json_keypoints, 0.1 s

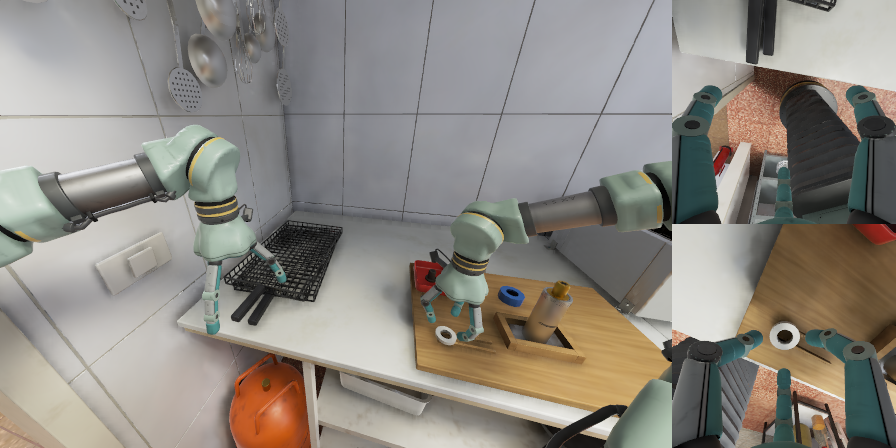R 321 -429 80, 1 0 -100, -64 -77 -1, 56, tips 0 -36 147, 32 18 147, -31 18 147. L 482 -15 203, 0 0 -100, 0 -100 0, 142, tips 0 82 147, 71 -41 147, -71 -41 147. Base. Camera 108 -42 499, 81 -39 -44, -43 -90 0
{"right": {"points": [320.2, -429.1, 200.4, 345.3, -399.5, 80.6, 296.5, -458.0, 80.2], "thumb": [0.0, -36.0, 146.7], "index": [31.7, 18.0, 146.8], "middle": [-31.1, 17.9, 146.6]}, "left": {"points": [482.3, -15.6, 322.8, 482.1, -96.4, 202.6, 482.1, 65.7, 202.9], "thumb": [0.0, 82.0, 146.6], "index": [71.1, -41.1, 146.5], "middle": [-71.1, -41.1, 146.5]}, "base": [0.0, 0.0, 0.000]}

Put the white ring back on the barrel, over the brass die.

{"right": {"points": [320.3, -429.6, 173.9, 344.0, -401.5, 53.8, 296.5, -458.5, 54.0], "thumb": [0.0, -34.1, 146.7], "index": [29.6, 17.0, 146.9], "middle": [-29.2, 16.9, 146.6]}, "left": {"points": [482.3, -15.7, 322.6, 482.2, -96.6, 202.6, 482.2, 65.5, 202.7]}}
